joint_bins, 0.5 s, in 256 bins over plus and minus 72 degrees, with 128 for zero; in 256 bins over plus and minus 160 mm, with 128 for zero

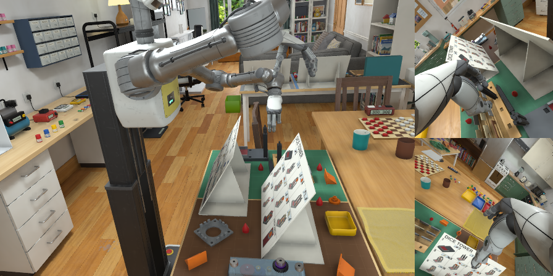R joints 100 43 -64 103 -108 94 -100, 562 7 527, 0 0 -100, 100 0 0, 104, tips 9 -10 133, 25 112 135, 7 113 135, -11 113 131. L joints 19 58 -21 117 90 -78 -48, 500 291 209, 1 0 -100, -1 100 0, 35, tips 14 -25 134, 25 -77 135, 7 -77 135, -11 -43 71. Torso joints 861. Base. Camera 460 -1066 769, -18 90 -40, 98 16 -8

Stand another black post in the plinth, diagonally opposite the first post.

128 128 128 128 128 128 129 255 128 128 128 128 128 128 128 128 128 128 128 128 137 115 116 123 114 131 139 87 128 128 128 128 128 128 128 128 128 128 128 128 128 128 128 128
